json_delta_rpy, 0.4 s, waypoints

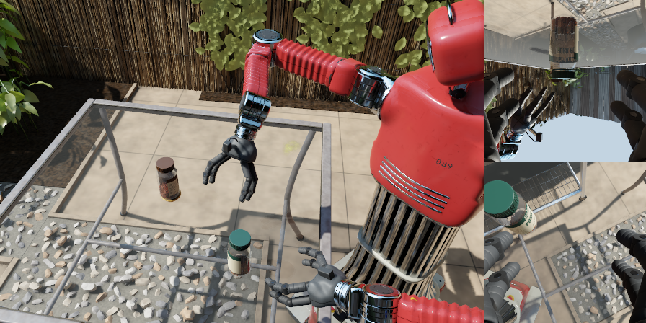R 520 -310 881, 54 19 -82, 34 -94 1, 104, tips 19 -60 147, 18 60 147, -18 60 147, -18 -60 147. L 553 -16 857, 13 -89 -45, 99 14 0, 103, tips 19 60 146, 18 -60 146, -18 -60 146, -18 60 146. Camera 978 339 1674, -46 -59 -66, -79 61 1

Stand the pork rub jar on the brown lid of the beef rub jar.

{"right": {"position": {"x": -1.1, "y": 90.0, "z": -3.5}, "rotation": {"roll": 0.3, "pitch": -0.3, "yaw": 16.9}, "grip": 0.83, "thumb": {"thumb_x": 0.1, "thumb_y": -0.2, "thumb_z": 0.0}, "index": {"index_x": 0.0, "index_y": -0.2, "index_z": -0.2}, "middle": {"middle_x": 0.0, "middle_y": 0.3, "middle_z": -0.1}, "ring": {"ring_x": 0.0, "ring_y": -0.3, "ring_z": -0.1}}, "left": {"position": {"x": 0.4, "y": 0.0, "z": 1.0}, "rotation": {"roll": 0.0, "pitch": -0.1, "yaw": 0.0}, "thumb": {"thumb_x": 0.0, "thumb_y": 0.8, "thumb_z": -0.1}, "index": {"index_x": 0.0, "index_y": -0.9, "index_z": -0.1}, "middle": {"middle_x": 0.0, "middle_y": -0.3, "middle_z": -0.1}, "ring": {"ring_x": 0.0, "ring_y": -0.1, "ring_z": -0.2}}}
